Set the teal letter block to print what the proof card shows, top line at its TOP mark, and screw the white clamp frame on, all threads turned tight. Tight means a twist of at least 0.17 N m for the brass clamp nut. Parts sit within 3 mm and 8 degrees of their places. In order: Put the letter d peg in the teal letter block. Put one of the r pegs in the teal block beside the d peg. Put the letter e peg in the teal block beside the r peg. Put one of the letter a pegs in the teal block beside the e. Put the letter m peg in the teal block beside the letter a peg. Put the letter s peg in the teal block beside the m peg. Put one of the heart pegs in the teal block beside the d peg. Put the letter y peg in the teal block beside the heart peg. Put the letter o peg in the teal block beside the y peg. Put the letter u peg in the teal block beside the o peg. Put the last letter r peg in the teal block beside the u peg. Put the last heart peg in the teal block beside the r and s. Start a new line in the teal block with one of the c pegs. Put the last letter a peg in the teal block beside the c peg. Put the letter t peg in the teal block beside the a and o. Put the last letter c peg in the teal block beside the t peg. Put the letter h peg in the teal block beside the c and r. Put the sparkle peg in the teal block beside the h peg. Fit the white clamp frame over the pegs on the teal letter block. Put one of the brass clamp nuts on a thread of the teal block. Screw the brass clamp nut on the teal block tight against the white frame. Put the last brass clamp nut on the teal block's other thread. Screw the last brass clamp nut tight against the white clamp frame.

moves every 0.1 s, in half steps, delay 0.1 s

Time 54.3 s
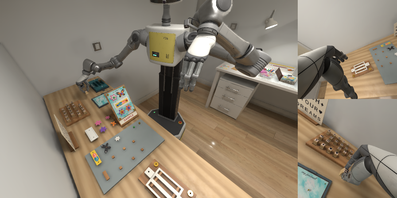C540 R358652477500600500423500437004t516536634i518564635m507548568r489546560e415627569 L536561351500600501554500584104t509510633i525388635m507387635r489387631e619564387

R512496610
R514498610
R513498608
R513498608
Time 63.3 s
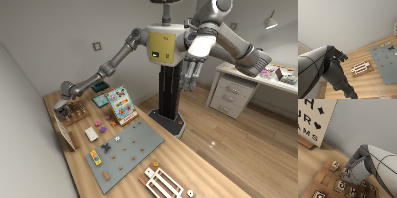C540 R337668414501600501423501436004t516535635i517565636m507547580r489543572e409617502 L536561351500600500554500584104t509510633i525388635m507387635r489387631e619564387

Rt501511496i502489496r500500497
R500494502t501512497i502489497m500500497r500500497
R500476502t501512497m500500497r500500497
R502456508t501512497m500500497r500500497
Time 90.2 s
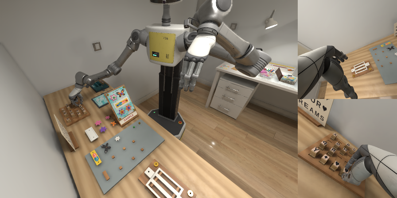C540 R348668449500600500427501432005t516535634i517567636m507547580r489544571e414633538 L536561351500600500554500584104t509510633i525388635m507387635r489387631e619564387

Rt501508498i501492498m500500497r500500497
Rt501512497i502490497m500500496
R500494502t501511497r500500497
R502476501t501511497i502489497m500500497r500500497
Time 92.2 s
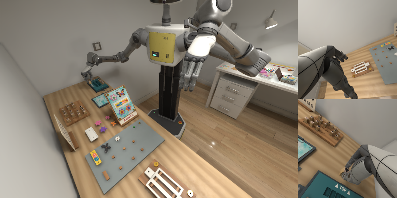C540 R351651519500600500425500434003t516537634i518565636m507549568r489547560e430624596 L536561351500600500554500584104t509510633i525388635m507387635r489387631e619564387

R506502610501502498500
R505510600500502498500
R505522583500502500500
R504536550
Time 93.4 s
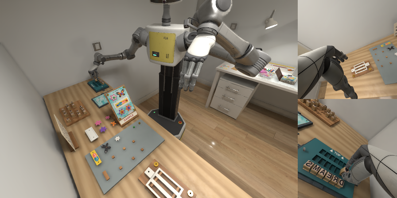C540 R352663549501600501423501436002t516538634i518564636m507549568r489547560e445622609 L536561351500600500554500584104t509510633i525388635m507387635r489387631e619564387

R500502502497502505500
R499508504496506507500
R497508505
R496508501
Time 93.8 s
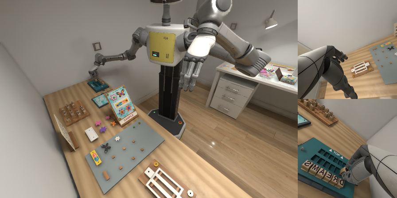C540 R351665549498600499421498438002t516538634i518564636m507549568r489547560e447624608 L536561351500600500554500584104t509510633i525388635m507387635r489387631e619564387

R498508500
R502506501
R502502501
hold
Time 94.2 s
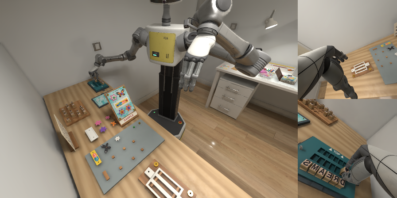C540 R351666549498600499421497438002t516538634i518564636m507549568r489547560e448625607 L536561351500600500554500584104t509510633i525388635m507387635r489387631e619564387

hold
R502502501
R502504501t502507498i501492497
R500504500503500495500t500503499i500497499
R498504499506500492500t500499500i500499500
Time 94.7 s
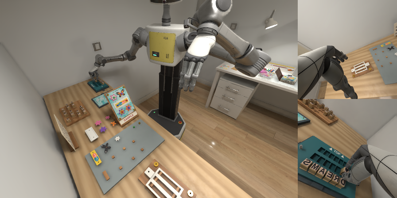C540 R351667549498600499421497438003t516537634i518565636m507549568r489547560e448625607 L536561351500600500554500584104t509510633i525388635m507387635r489387631e619564387

R495504497510500489500i500499500
R495502497513500487500t500499500i500500499
R497498497510500489500i500501500
R500492498505500495500t500498500i500503500
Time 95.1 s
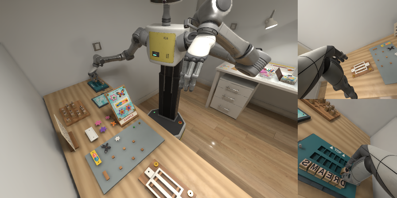C540 R350668549506600506422508439006t516535634i517566636m507549568r489547560e441623606 L536561351500600500554500584104t509510633i525388635m507387635r489387631e619564387

R503470495t500496499i500504500
R505448485
R509450453498500500500t500498500m500498503r500498504
R513466417498498500500t500500501i499500500m500499506r500497507
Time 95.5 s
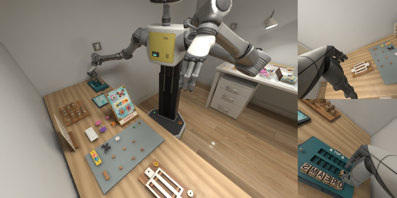C540 R350663547508599508422511439011t515532634i517570636m507549568r489547560e438620606 L536561351500600500554500584104t509510633i525388635m507387635r489387631e619564387

R515480400499498502500i499499500m500501508r500497507
R514486396t500501500m500500507r500499506
R516490395496500501500m500500506
R517492397496500501500m500499504r500500503
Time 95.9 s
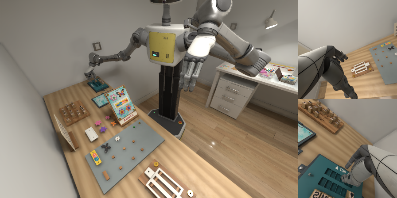C540 R353658527507599507422510438011t515531634i517570636m507548576r489544568e431623598 L536561351500600500554499584104t509510633i525388635m507387635r489387631e619564386

R517492397497498503500
R516492395e470528427
R516494395497498503500
R516494395
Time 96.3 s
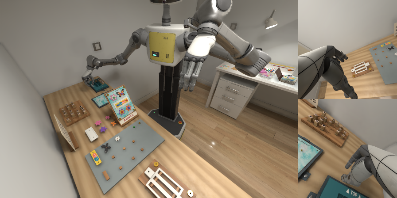C540 R356656504505600506422508438010t515532634i517570636m507547580r489544571e425629583 L536561351500600500554500584104t509510633i525388635m507387635r489387631e619564387

R517494397
R517494397497500503500
R517494397
R516494395497498503500
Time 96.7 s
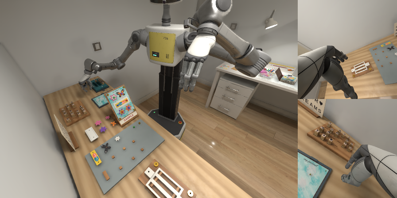C540 R359656480504600504422506437010t515532634i517570636m507547580r489544571e419633566 L536561351500600500554500584104t509510633i525388635m507387635r489387631e619564387

R517496397
R517498397497498503500
R517498397
R515498398497500503500
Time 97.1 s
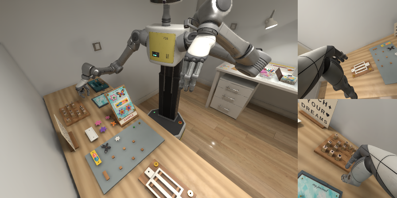C540 R362655457503600503423504436010t515532634i517570636m507547580r489544571e416634547 L536561351500600500554500584104t509510633i525388635m507387635r489387631e619564387

R515500400497500503500
R515504406
R512516427497498503500
R509526451
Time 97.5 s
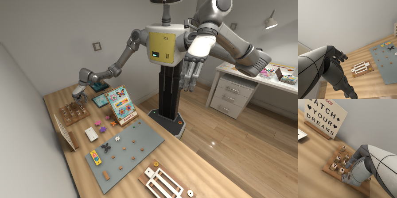C540 R366656435502600502423503436010t515532634i517570636m507547580r489544571e416634528 L536561351500600500554500584104t509510633i525388635m507387635r489387631e619564387

R505534476
R501534496
R501524504
hold
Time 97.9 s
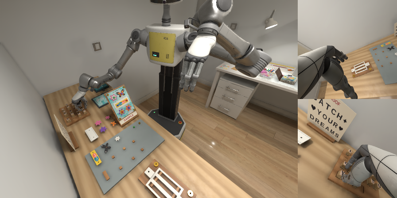C540 R367662427501600501424501435010t515532634i517570636m507547580r489544571e418635523 L536561351500600500554500584104t509510633i525388635m507387635r489387631e619564387

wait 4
R499498502
hold
hold
hold
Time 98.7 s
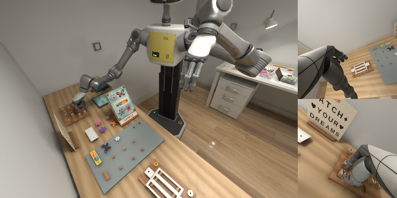C540 R366664428500600501424501435010t515532634i517570636m507547580r489544571e419635523 L536561351500600500554500584104t509510633i525388635m507387635r489387631e619564387

R500506502500502500500
R500514502t500501500i500498500
R500520502500502500500t500504500i500495500
R500518502i500494500
R500510502t501504500i501495500
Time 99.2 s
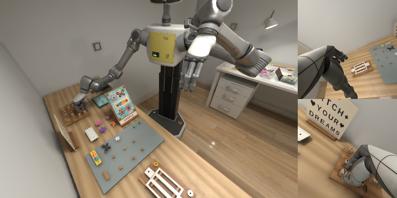C540 R366666428501600501423501436008t516533634i517568636m507547580r489544571e420636523 L536561351500600500554500584104t509510633i525388635m507387635r489387631e619564387

Rt500501500i500498500
Rt500505499i501494498m500500499r500500499
Rt501509497i502490496m500500497r500500497
Rt501511497i502488496m500500496
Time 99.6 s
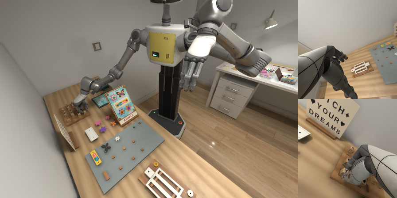C540 R366668428500600501423501436005t516535634i517565636m507547580r489544571e420636523 L536561351500600500554500584104t509510633i525388635m507387635r489387631e619564387

R500496502t501511496r500500497
R500478502t501512497m500500497r500500497
R501456506t501512497m500500497r500500497
R499442523t501511497m500500497r500501497
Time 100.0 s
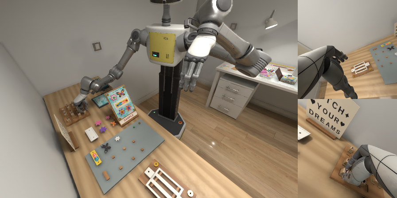C540 R366666428500600501423501437003t516536634i517564635m507547576r489544567e420636523 L536561351500600500554500584104t509510633i525388635m507387635r489387631e619564387

R497442546t501511496m500500497r500501497
R493456576
R490476597t501511497m500500497r500501497
R489486608
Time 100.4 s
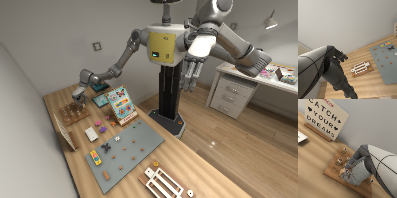C540 R366655437500600500423500437003t516536634i517564636m507547572r489545563e417635530 L536561351500600501554499584104t509510633i525388635m507387635r489387631e619564387

R489490610t501511497m500500497r500501498e499496593
R489494610e502494594
R491494609t501511497m500501498r500501499
R491494607
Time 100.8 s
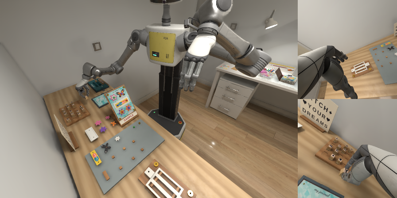C540 R363653460500600500423500436003t516536634i517564636m507547569r489546561e417635550 L536561351500600500554500584104t509510633i525388635m507387635r489387631e619564387

R491494607
R491496607
R491496607
R491494607
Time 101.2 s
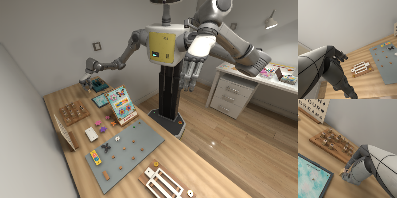C540 R361652483500600500423500436004t516536634i517564636m507548568r489547560e422633570 L536561351500600501554500584104t509510633i525388635m507387635r489387631e619564387

R491496607
R491496607
R492496607
R492498605
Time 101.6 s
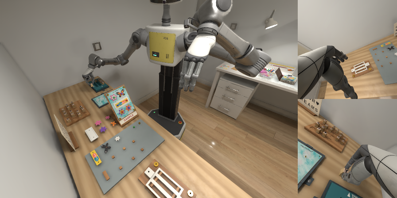C540 R359651506500600500423500436004t516536634i517564636m507548568r489547560e429628589 L536561351500600500554500584104t509510633i525388635m507387635r489387631e619564387

R490500605
R491500607
R492504605
R493512592
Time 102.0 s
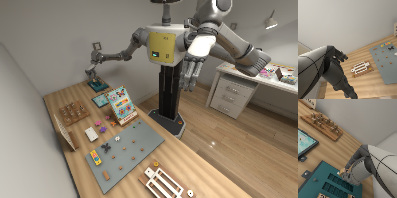C540 R356651529500600500423501436004t516536634i517564636m507548568r489547560e437623603 L536561351500600500554500584104t509510633i525388635m507387635r489387631e619564387

R495522575
R498536544
R499544515
R500538502
